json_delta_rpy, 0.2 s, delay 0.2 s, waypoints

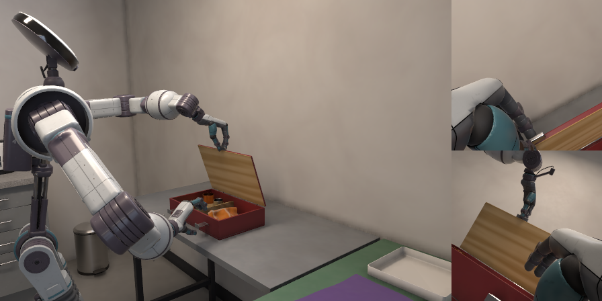R 506 -152 938, 75 38 -54, 48 25 84, 82, tips 21 6 153, 30 109 155, 6 109 154. L 733 50 1188, 15 -13 -98, -98 -11 -13, 2, tips 22 -45 154, 30 -67 155, 6 -68 154. Base. Camera -75 -1516 1493, 46 87 -18, 88 -47 -3

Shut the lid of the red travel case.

{"right": {"position": {"x": -0.5, "y": -0.5, "z": -0.2}, "rotation": {"roll": -0.3, "pitch": 0.0, "yaw": -0.2}, "thumb": {"thumb_x": 0.1, "thumb_y": -0.2, "thumb_z": 0.0}, "index": {"index_x": 0.0, "index_y": 0.1, "index_z": 0.0}, "middle": {"middle_x": 0.0, "middle_y": 0.1, "middle_z": 0.0}}, "left": {"position": {"x": -76.5, "y": -15.8, "z": -50.0}, "rotation": {"roll": 1.4, "pitch": -11.9, "yaw": -1.9}, "grip": 0.00, "thumb": {"thumb_x": 0.9, "thumb_y": -14.4, "thumb_z": -4.4}, "index": {"index_x": -0.6, "index_y": 9.3, "index_z": -3.5}, "middle": {"middle_x": 0.2, "middle_y": 2.5, "middle_z": -1.0}}, "base": {"forward": 0.3, "left": 0.1, "turn_left": 0.0}}
